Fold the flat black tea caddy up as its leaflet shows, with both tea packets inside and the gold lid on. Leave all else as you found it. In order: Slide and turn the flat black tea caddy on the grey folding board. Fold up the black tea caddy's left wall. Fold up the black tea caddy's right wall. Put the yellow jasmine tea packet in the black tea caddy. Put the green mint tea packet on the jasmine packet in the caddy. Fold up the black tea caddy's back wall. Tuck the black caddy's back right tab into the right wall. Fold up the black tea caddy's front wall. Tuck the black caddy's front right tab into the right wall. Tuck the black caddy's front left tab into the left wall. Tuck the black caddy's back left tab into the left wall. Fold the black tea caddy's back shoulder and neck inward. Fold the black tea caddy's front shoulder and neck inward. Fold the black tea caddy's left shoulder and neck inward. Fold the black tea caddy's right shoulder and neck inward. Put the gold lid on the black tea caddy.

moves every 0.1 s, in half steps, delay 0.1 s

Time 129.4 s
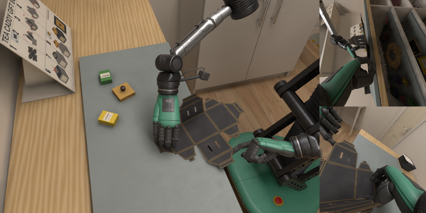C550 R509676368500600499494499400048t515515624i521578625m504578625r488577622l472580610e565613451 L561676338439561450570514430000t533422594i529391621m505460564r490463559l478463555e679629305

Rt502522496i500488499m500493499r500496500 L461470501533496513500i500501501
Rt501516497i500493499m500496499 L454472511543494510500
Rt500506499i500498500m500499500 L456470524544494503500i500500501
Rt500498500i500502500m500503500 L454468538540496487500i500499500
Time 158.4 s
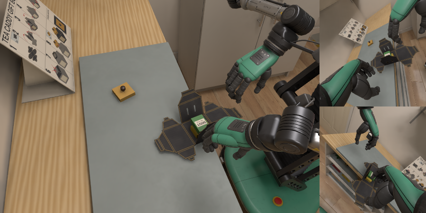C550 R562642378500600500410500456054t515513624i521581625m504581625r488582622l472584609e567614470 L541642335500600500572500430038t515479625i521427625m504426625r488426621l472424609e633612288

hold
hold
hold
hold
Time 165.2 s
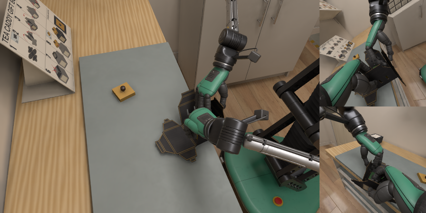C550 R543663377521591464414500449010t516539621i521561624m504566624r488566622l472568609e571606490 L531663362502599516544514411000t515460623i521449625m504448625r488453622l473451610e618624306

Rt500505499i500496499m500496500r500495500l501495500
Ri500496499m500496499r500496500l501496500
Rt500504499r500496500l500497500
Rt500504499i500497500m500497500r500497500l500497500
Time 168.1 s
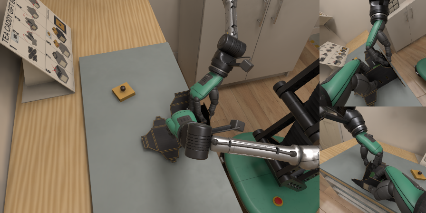C550 R535663373514591460406500466000t516544622i521556624m504556624r487554622l472554609e569611484 L520663360505599515526514404000t515462624i521447625m503447625r488452622l473451610e603616317

Lt500502500i500498500m500497500r500497500l500496500
Lt500506500i500493500m500493500r500493500l500494500
Rt500511496i500492498m500498500 Lt500510500i500489500m500489500r500488500l499485500
Lt500507500r500489500l500488500
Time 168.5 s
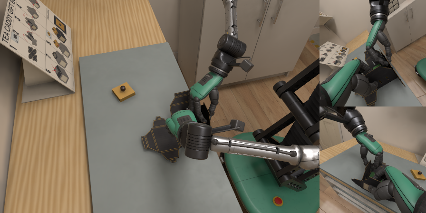C550 R535663373514591460406500466000t516544622i521556624m504556624r487554622l472554609e569611484 L520663360505599515526514404012t515468624i521441625m503440625r488444622l472443610e603616317

Lr500491500l500493500
R500504500 Lr500494500l501495500
hold
L500492500t500503500i500498500m501497500r500496500l500495500
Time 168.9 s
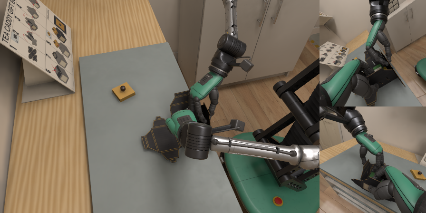C550 R535663373514591460406500467000t516543622i521555625m504556625r487554622l472554609e569611484 L520663360505599515526514404021t515471624i521435625m503435625r488435622l473433610e603616317

L501454497500498500500
Ri499492496r500499500 L503414492500494500500
L508404476505478497500t500501501
L515424462510462493500e541496442
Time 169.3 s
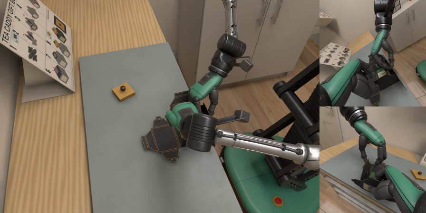C550 R535663373514591460406500467000t516544622i521556625m504556625r487555622l472554609e569611484 L521650358504599517532514406026t515474624i521433625m504432625r488432622l472430610e605615311

L522458449512446488500
L526486443514436484500
L528506448517430485500
L529512459515430486500t500497500i500502500m500502500r500503500l500502500
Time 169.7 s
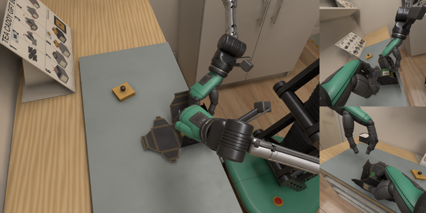C550 R535663373514591460406500467000t516544622i521556624m504556625r487555622l472554609e569611484 L526645348503596528569518430026t515474625i521433625m504432625r488432622l472430610e620618299

L533516473515432486500t501495499m500501500
L534520483515432486500t501490498i499505499m500502500
L537528493517430485500t500498500i500501500m499500500
L537530502517430485500t500502500m500502500
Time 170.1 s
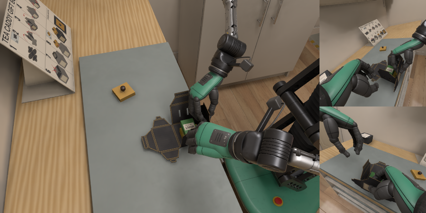C550 R535663373514591460406500467000t516544622i521556624m504556625r487555622l472554609e569611484 L533648344496592539595515473016t516467624i521437625m504434625r488435622l472432610e637620293

L539532508515432486500m500501500
L539532512515434486500i500499500
L535530512514440487500
L527524509512448488500
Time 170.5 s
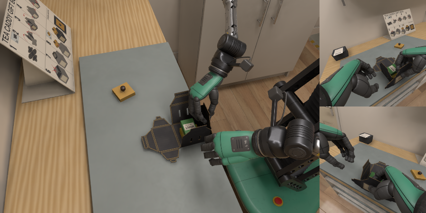C550 R535663373514591460406500467000t516544622i521556624m504556625r487555622l472554609e569611484 L540654346485588545598506519021t515471624i521435625m504435625r488435622l472432610e649625294

Rt500512495 L519518506509462491500
L513512505505474493500
L507508501503486496500
L503504501501494497500
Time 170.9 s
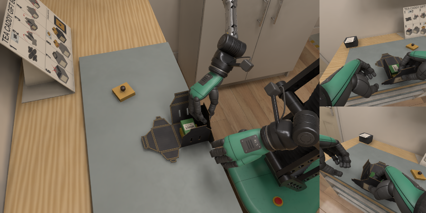C550 R535663373514591460406500467000t516544622i521556624m504556625r487555622l472554609e569611484 L543657347480587546592501539021t515471624i521435625m504435625r488435622l472432610e652629298

hold
hold
hold
L497520512r500502500l500502500
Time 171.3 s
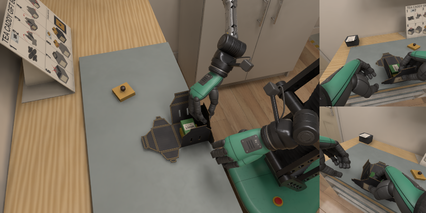C550 R535663373514591460406500467000t516544622i521556624m504556625r487555622l472554609e569611484 L543657347480587546592500540021t515471624i521435625m504435625r488435622l472432610e652629298

L495538522500498500500t500496499i500502499m500501499r500505500l500506500
L495544527500492500500t500499500i500502500m500502500r500502500l500503500
L495538522500486500500t500497500i500504500m500504500r500504500l500505500
L496532520500478500500t500498501
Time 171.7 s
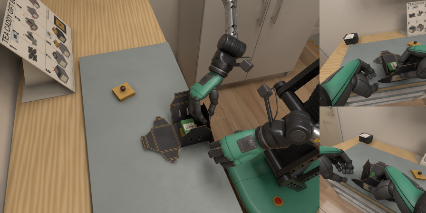C550 R535663373514591460406500467000t516544622i521556624m504556625r487555622l472554609e569611484 L542665352478587545590500544017t515469624i521437625m504437625r488438622l472437610e652634304

L497526517498476501500i500504500m500504500r500505500l500505500
L498514510498482501500t500497500i500504500m500504500r500505500l501506500
Lt500496500i500504500m500504500r500505500l501506500
Lt500495500i500504500m500504500r500505500l500506499
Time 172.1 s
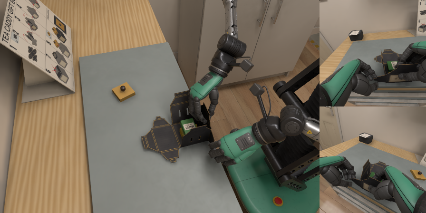C550 R535663373514591460406500467000t516544622i521556624m504556625r487555622l472554609e569611484 L541668354472587541584500555009t515466624i521442625m504442625r488444622l473444610e652638310

Li500504500m500504500r500505500
L500500500t500496500i500504500m500504500
Lt499495500i500505500m500504500
Lt499495500m500504500
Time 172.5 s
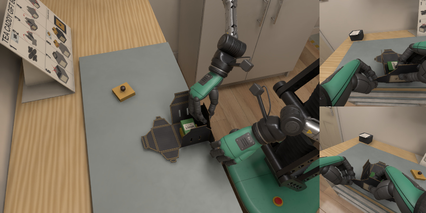C550 R535663373514591460406500467000t516544622i521556624m504556625r487555622l472554609e569611484 L541668354472587541584500555000t515461625i521447626m504447625r488449622l472447609e652638310

L503500501500502500500t500497499i499502499m500500499r500502500l501502500
L509500505500512500500t501491496i499505497m500500499
L513500509502524499500t502486493i499508496m500501498
Rt499512494i500491497r500499500 L515500513502532499500t502486494i499509496m500502499
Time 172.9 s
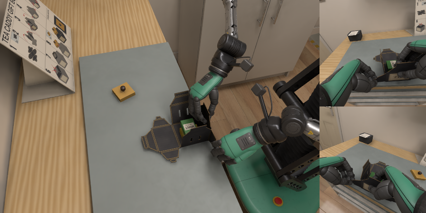C550 R535663373514591460406500467000t516544622i521556624m504556625r487555622l472554609e569611484 L543668355476587544588500548000t515457623i521446625m504448624r488451622l473449609e653637308

L512500516500532500500i499511496m500503499r500501500
L508498521500532500500t502489496
L504498522500528500500t502492497i500508497m500501500
L498500519500512500500t501497499i500502499
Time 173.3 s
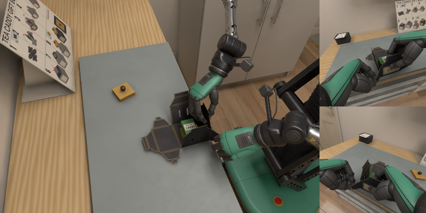C550 R535663373514591460406500467000t516544622i521556625m504556625r487555623l472554609e569611484 L545668359486587548596500528000t514457623i521447625m504449624r488452622l473449609e652633302

L495500512502494499500t500499500i500499500m500499500r500499500
L492500506502484499500t500500499i500498501m500498500r500498500l500499500
L487498502500482500500t500500499i500497500m500497500r500497500l500498500
L485500501500482500500t501501499i500497500m500497500r500497500l500497500
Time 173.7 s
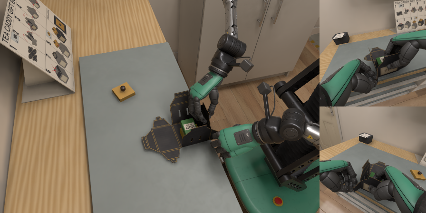C550 R535663373514591460406500467000t516544621i521556625m504556625r487555623l472554609e569611484 L544668360483587547594500534000t513460623i521445626m504447624r488450622l473449609e651635306

L485500501500482500500
L487500504500478500500t502506500i500492500m500492501r500490500l500491500
L490500507498472501500t502510501i500492500m500491501
L493500508500468500500t502512501m500492501r500492499l498489501
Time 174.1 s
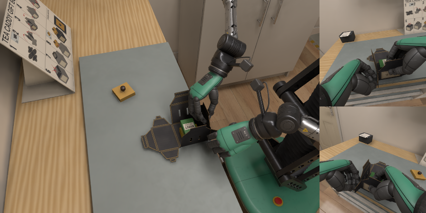C550 R535663373514591460406500467000t516544621i521556625m504556625r487555623l472554609e569611484 L541668361476587544588500548011t514465623i521438625m504440625r488442622l473441609e650639312

L495500509501470502500t502510501r500493500l500492500
L496500506500480500500t502507501l500495500
Lm500499500
L497500499498498501500
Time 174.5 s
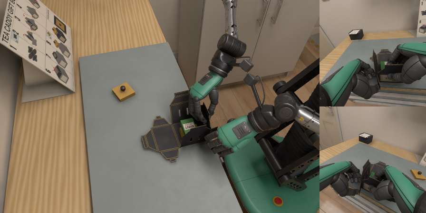C550 R535663373514591460406500467000t516544621i521556625m504556625r487555623l472554609e569611484 L540668362470587540580500560025t516475624i521436625m504436625r488435621l472433609e650643318

L500500500t501504500i500496500m500496500r500496500l500496500
L509500500500508500500m500496500
L515500499500518500500t500503500
Rt500512495i499490496m500499499 L518500496500524500500t499499500
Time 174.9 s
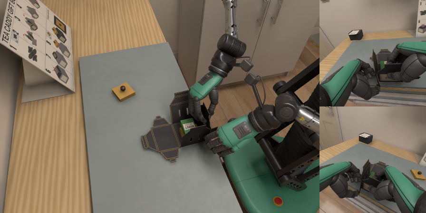C550 R535663373514591460406500467000t516544621i521556625m504556625r487555623l472554609e569611484 L542668362472587541583501555032t516479624i521432625m504432625r488432621l472430609e651642316

L516500497500522500500t499496500i500502500m500502500r500502500l500502500
L499500494502510499500i500501500m500501500
L480500490502498499500t500492499i500504499m500502500r500503500l500503500
L472498480500490500500t500495500i500503500m500502500e480500501
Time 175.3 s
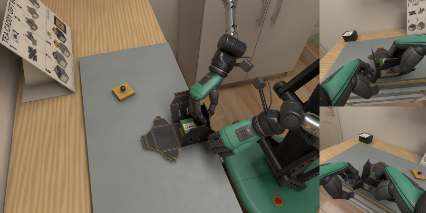C550 R535663373514591460406500467000t516544622i521556625m504556625r487555623l472554609e569611484 L542668361476586544588500548026t515474624i521433625m504433625r488434621l472432609e651640312

L479498475500488500500t500496499i500502500m500501500
L482500473500484500500t500492498i500505499m500503499
L480500477500482500500t500491497i500505498m500503499r500506500l500506500
L481500485500480500500t501487497i500507498m500504499
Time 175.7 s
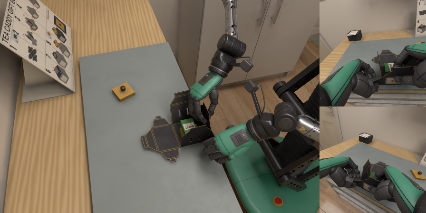C550 R535663373514591460406500467000t516544622i521556625m504556625r487555623l472554609e569611484 L537668355471587541582500557014t516466623i521439624m504436624r488436622l472434609e649640314

L488500493500482500500t501490497i500505499m500503499
L489500501t501494499m500502500
L488500503498504501500t501495499i500506499m500502500r500502500l500502500
L487500504500524500500
